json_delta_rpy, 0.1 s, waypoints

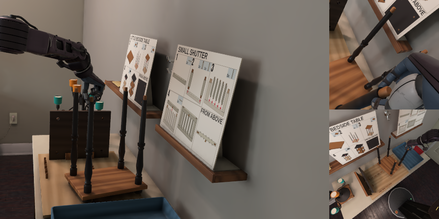R 492 -189 412, -1 -1 -100, 85 53 -1, 6, tips 12 26 104, 13 53 105, 5 36 55, -8 34 49, -18 33 44. Base. Camera 271 -1474 707, 36 91 -23, 93 -35 9

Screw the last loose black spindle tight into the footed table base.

{"arm": {"position": {"x": 0.6, "y": -0.1, "z": 0.3}, "rotation": {"roll": 0.6, "pitch": -0.5, "yaw": -15.1}, "grip": 0.00, "thumb": {"thumb_x": 0.5, "thumb_y": 2.0, "thumb_z": -0.5}, "index": {"index_x": -0.5, "index_y": -3.4, "index_z": -1.0}, "middle": {"middle_x": -0.1, "middle_y": 0.0, "middle_z": -0.1}, "ring": {"ring_x": 0.0, "ring_y": 0.5, "ring_z": -0.8}, "little": {"little_x": 0.1, "little_y": 0.5, "little_z": -0.9}}, "base": {"forward": 0.0, "left": 0.3, "turn_left": 0.0}}
